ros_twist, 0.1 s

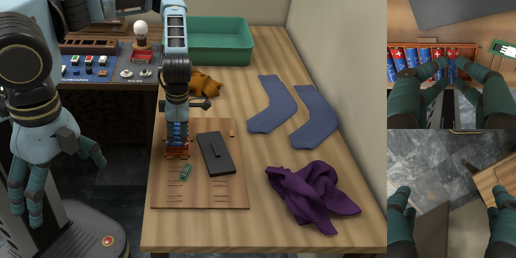R 446 -163 294, 0 0 -100, 0 100 0, 112, tips 19 -66 131, 19 66 131, -19 66 131, -19 -66 131. L 397 247 52, 0 0 -100, 51 -86 0, 9, tips 19 12 131, 19 -13 131, -19 -12 131, -19 11 131. Base. Camera 775 -356 691, -36 67 -65, 87 50 3

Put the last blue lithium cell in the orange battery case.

right_twist: {linear: {x: 0.000, y: 0.000, z: 0.000}, angular: {x: 0.00, y: 0.00, z: 0.00}}
right_gripper: {position: 0.112}
right_thumb: {thumb_x: 0.000, thumb_y: 0.000, thumb_z: 0.000}
right_index: {index_x: 0.000, index_y: 0.000, index_z: 0.000}
right_middle: {middle_x: 0.000, middle_y: 0.000, middle_z: 0.000}
right_ring: {ring_x: 0.000, ring_y: 0.000, ring_z: 0.000}
left_twist: {linear: {x: 0.000, y: 0.000, z: 0.000}, angular: {x: 0.00, y: 0.00, z: 0.00}}
left_gripper: {position: 0.000}
left_thumb: {thumb_x: 0.000, thumb_y: -0.010, thumb_z: 0.000}
left_index: {index_x: 0.000, index_y: 0.009, index_z: 0.001}
left_middle: {middle_x: 0.000, middle_y: 0.012, middle_z: 0.001}
left_ring: {ring_x: 0.000, ring_y: -0.016, ring_z: -0.001}
cmd_vel: {linear: {x: 0.000, y: 0.000}, angular: {z: 0.00}}
